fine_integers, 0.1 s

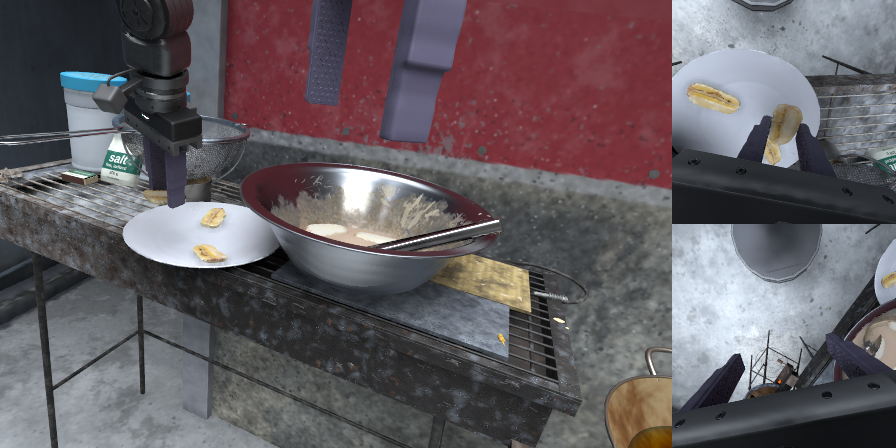R 459 -55 1153, 0 0 -100, 0 100 0, 110. L 362 351 945, 5 27 -96, -53 82 20, 35. Camera 337 -301 1179, 41 83 -38, 91 -38 14
45878,-5505,115314,10,-31393,26,11000,36194,35140,94546,-8195,28826,3734,3496

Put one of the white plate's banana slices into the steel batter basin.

45878,-5511,115275,8,-31407,7,11000,39060,33879,98180,-8391,28399,3368,3465
